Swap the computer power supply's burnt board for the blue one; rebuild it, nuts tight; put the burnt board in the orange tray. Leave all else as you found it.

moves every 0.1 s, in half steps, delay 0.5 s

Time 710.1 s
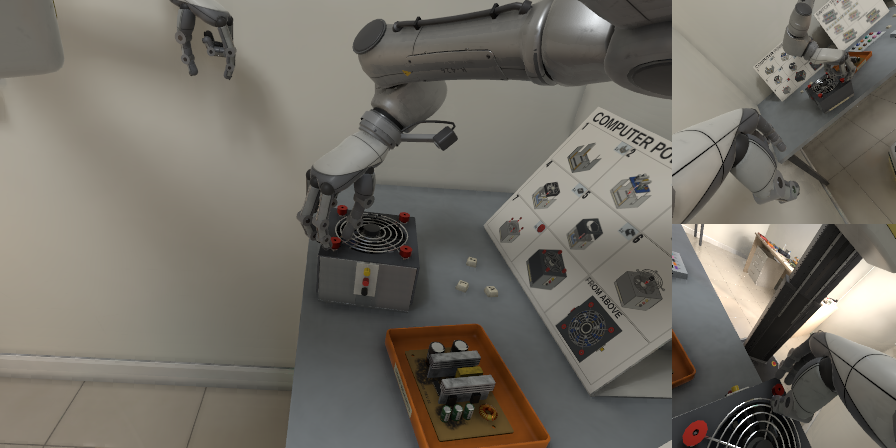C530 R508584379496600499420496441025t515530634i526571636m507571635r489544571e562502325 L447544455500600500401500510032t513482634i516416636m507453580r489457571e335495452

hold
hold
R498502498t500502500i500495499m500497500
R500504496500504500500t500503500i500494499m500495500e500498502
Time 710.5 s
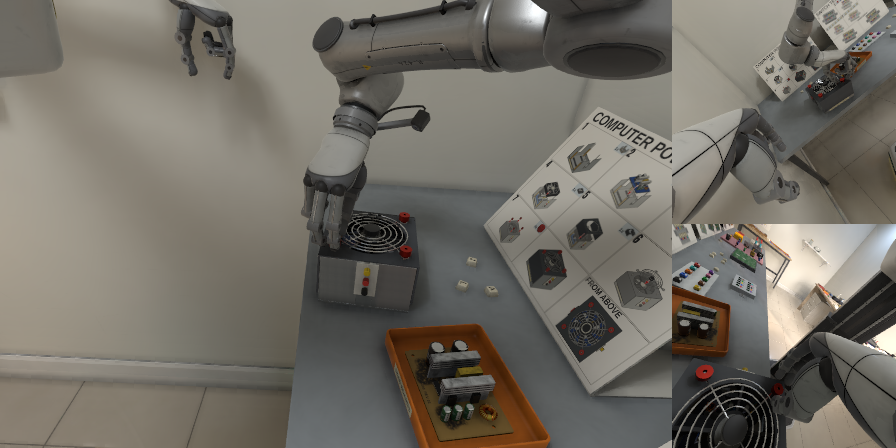C530 R508584379497600496455495411025t515530634i526571636m507571635r489543571e558502336 L447544455500600500401500510032t513482634i516416636m507453580r489457571e334495452

R500504496500506500500i500494500
R502502496500506500500t500503500i500496500m500495500
R500502496500508500500t500503500i500496500m500495500
R500502496500514500500i500496500m500495500
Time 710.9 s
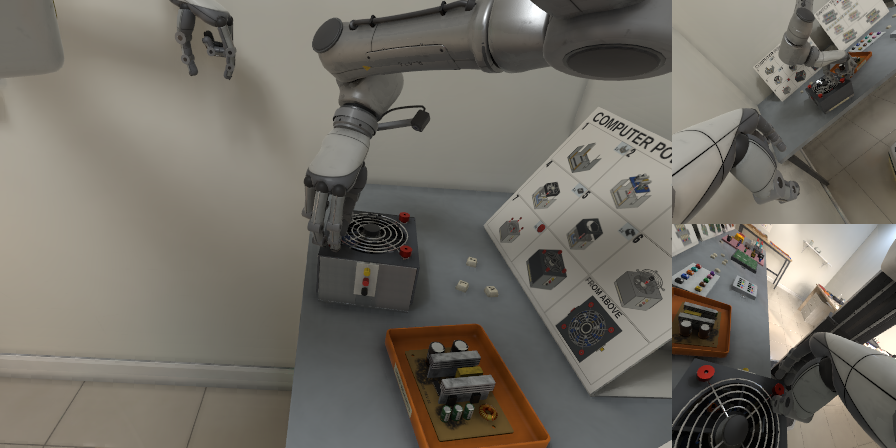C530 R508584379498600496455495411025t515530634i526571636m507571635r489543571e557502337 L447544455500600500401500510032t513482634i516416636m507453580r489457571e334495452

R500502496500526500500t501504500i500499500
R502502496500538500500t501505500i499500500m500501500
R502502496500550500500
R502502496500560502500t501505500
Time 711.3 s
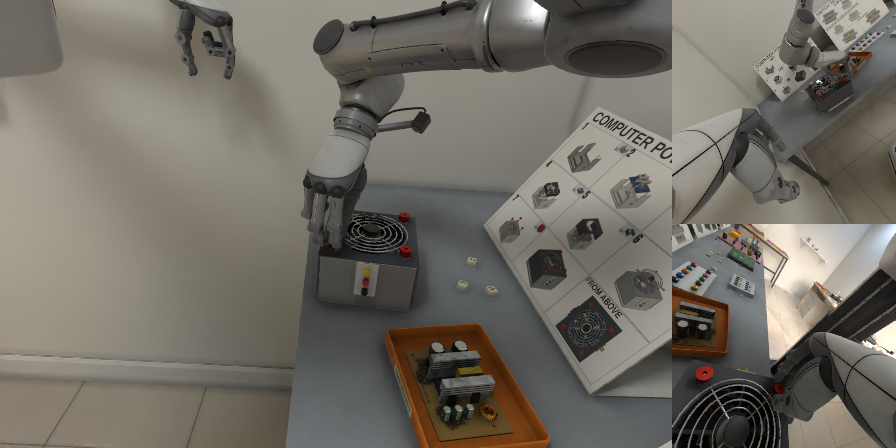C530 R508584379498600496452495412017t516532634i526564635m507566635r489543571e558502337 L447544455500600500401500510032t513482634i516416636m507453580r489457571e334495452

R500502496500566502500t500501499i500498499m500498499
R500502496502568502500t500505499i500496499m500496499r500500499e519502435
R500502496502570500500t501508497i499495498m500495498r500500497
R500500496502568500500t501510498
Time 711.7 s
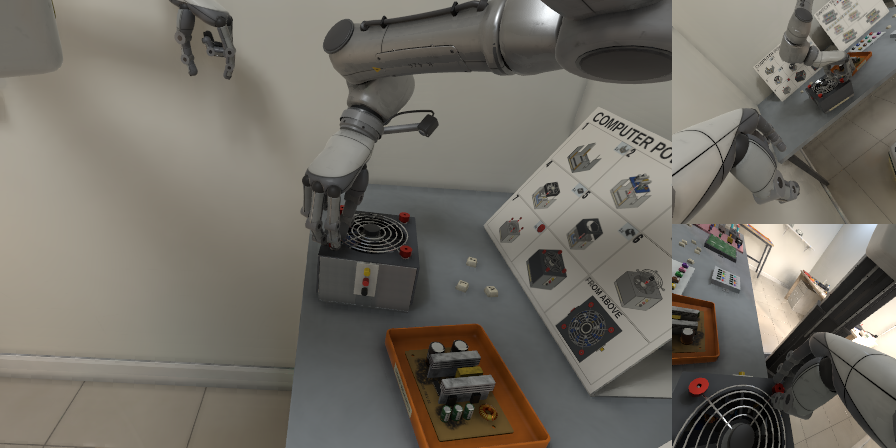C530 R508584379498600496438496422013t516534634i526563636m507563636r489543571e559502333 L447544455500600500401500510032t513482634i516416636m507453580r489457571e335495452

R500500494500568502500t501511497i499495498m500496498r500500497
R500500494500568502500t501513496i499494498m500496498r500500497
R500500494502570502500t502515496i498493498r500500497
R500500492502570500500t502515496i498492498r500500497
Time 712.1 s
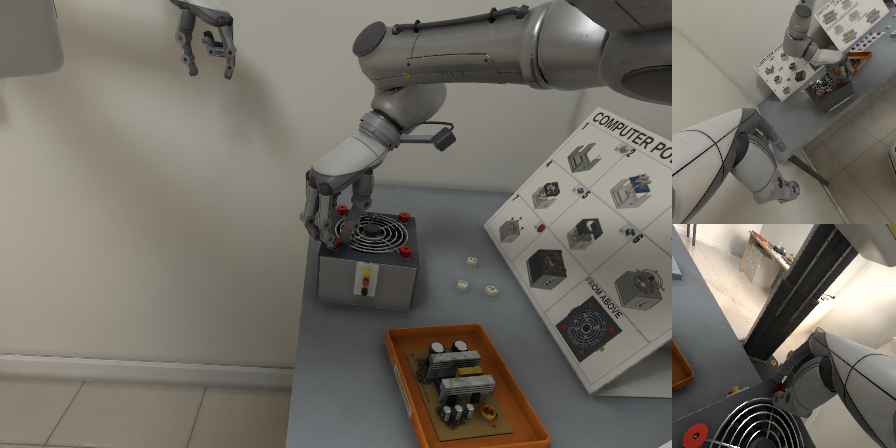C530 R508584379496600498410496457013t516534634i526563635m507563635r489543571e563503321 L447544455500600500401500510032t513482634i516416636m507453580r489457571e334495452

R500500492500570500500t501514496r500501497
R498498492502568502500t501513496r500501497
R496498494502568502500t501512496i498491497m500499500r500501497
R496498496502568500500t500507498i499497499r500501498
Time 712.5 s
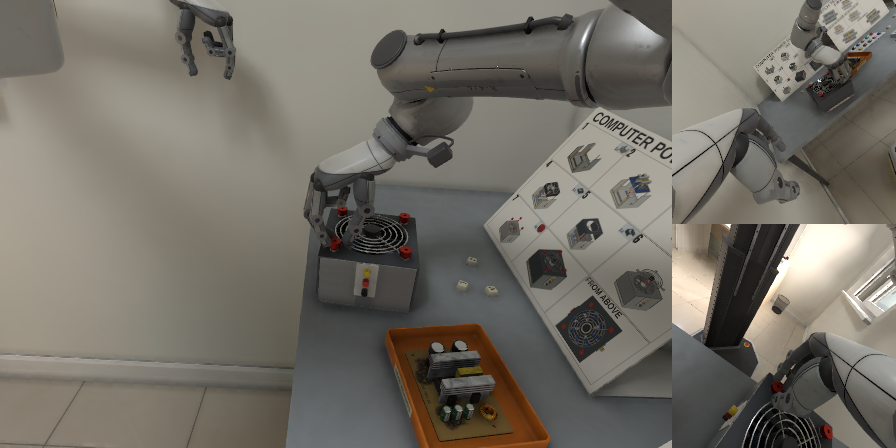C530 R508585379496600499400496504013t516533635i527565636m507559633r489543567e565504307 L447544455500600500401500510032t513482634i516416636m507453580r489457571e334495452

R496500498502568500500t499503499r500501498
R498500498502566500500t499499501i500500501m500501501r500501498
R498500498502556498500t499494503i501503502m500504503r500498510
R500498498502540498500t499495502i501502501m500502502r500498510
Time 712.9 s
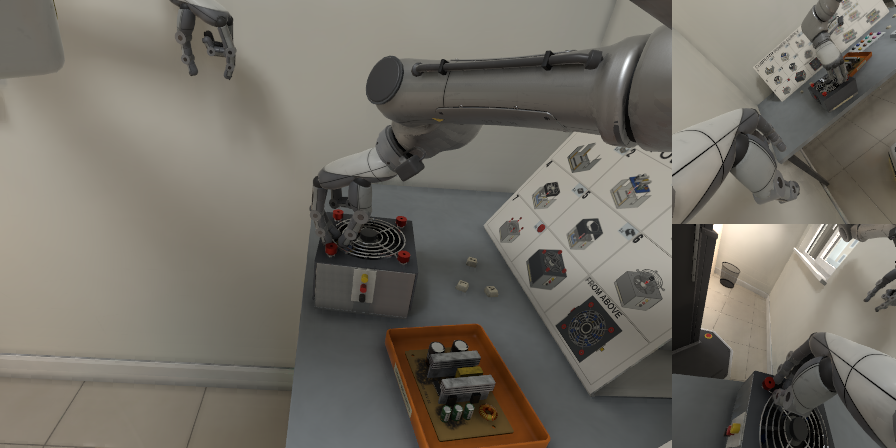C530 R509585379497600501414496550001t517542633i525559634m507558633r489544563e565506292 L447544455500600500401500510032t513482634i516416636m507453580r489457571e334495452

R500500498502522498500t500501500i500499499m500499500r500499507
Rt499497501i500501500m500501500r500501503
hold
R500496498500500500500t499494502i501504501m500504501r500500502
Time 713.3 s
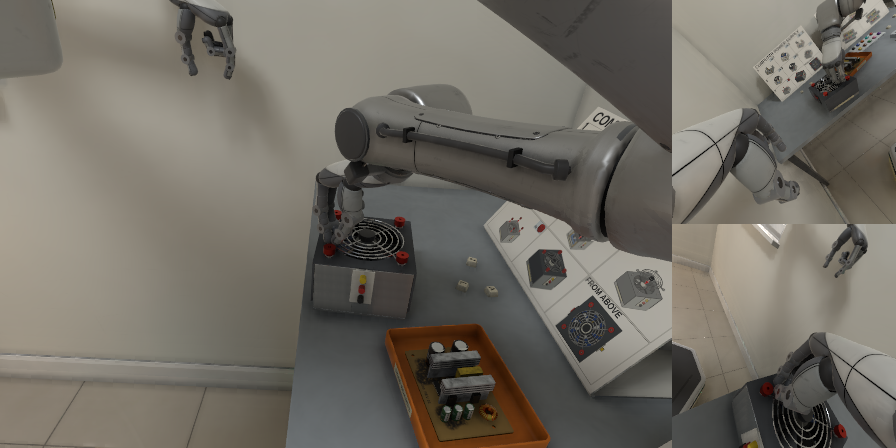C530 R508585379497600502446496584000t518546632i525558634m507557633r489545561e556519277 L447544455500600500401500510032t513482634i516416636m507453580r489457571e335495452

R500488498t498490501i500506500m500506500
R500476498500504500500t498486501i500509500m500509500
R500474498500514500500t498488500i500509500m500509500
R504480498500526500500t499496499
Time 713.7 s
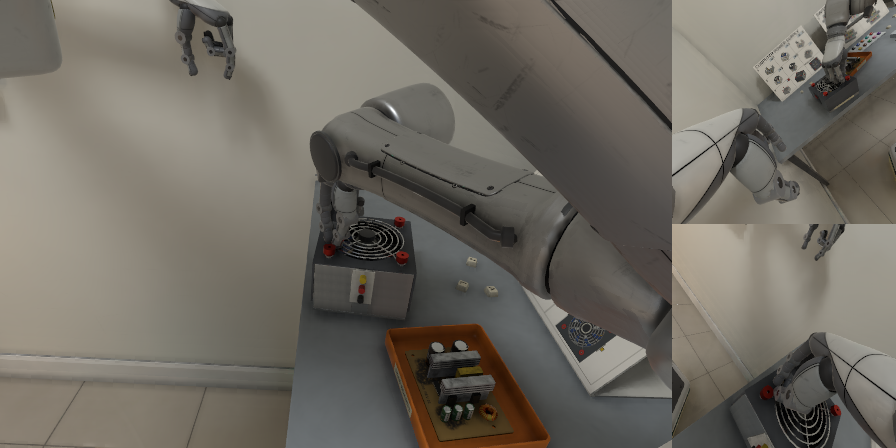C530 R508585379498600504463496593001t517543633i525559635m507559635r489544570e550527273 L447544455500600500401500510032t513482634i516416636m507453580r489457571e335496452

R508486502502532500500
R516490507502534498500
R526490511500536498500t500501500
R533490515500536500500
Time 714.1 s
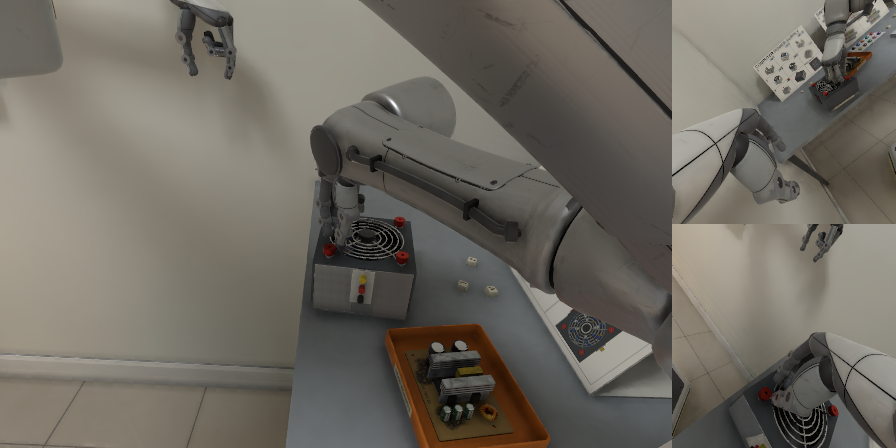C530 R508582379498600503464496593016t516533635i525565635m507565635r489543572e551526273 L447544455500600500401500510032t513482634i516416636m507453580r489457571e335496452

R537490518500534500500
R535492515500532498500
R530492511500528498500
R520494509502524498500
